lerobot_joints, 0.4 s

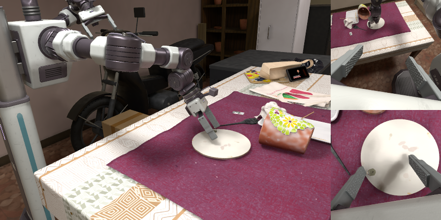R joints 47 92 -60 100 -66 -33 -29, 380 -676 40, 23 -50 -83, -84 -54 9, 104. L joints 103 22 -52 134 -61 13 -72, 300 -114 372, -7 -80 -59, -93 27 -26, 104. Torso joints 615. Camera -321 -1197 487, 61 69 -39, 73 -68 -5
{"right_j1.pos": 46.9, "right_j2.pos": 91.8, "right_j3.pos": -59.8, "right_j4.pos": 99.7, "right_j5.pos": -66.1, "right_j6.pos": -32.9, "right_j7.pos": -29.2, "right_grip.pos": 100, "left_j1.pos": 102.8, "left_j2.pos": 21.9, "left_j3.pos": -52.1, "left_j4.pos": 133.5, "left_j5.pos": -61.3, "left_j6.pos": 12.6, "left_j7.pos": -71.5, "left_grip.pos": 100, "t1.pos": 614.9}

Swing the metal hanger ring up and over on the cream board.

{"right_j1.pos": 45.8, "right_j2.pos": 94.4, "right_j3.pos": -61.0, "right_j4.pos": 100.3, "right_j5.pos": -63.0, "right_j6.pos": -31.4, "right_j7.pos": -30.4, "right_grip.pos": 100, "left_j1.pos": 102.8, "left_j2.pos": 21.9, "left_j3.pos": -52.1, "left_j4.pos": 133.5, "left_j5.pos": -61.3, "left_j6.pos": 12.6, "left_j7.pos": -71.6, "left_grip.pos": 100, "t1.pos": 614.8}
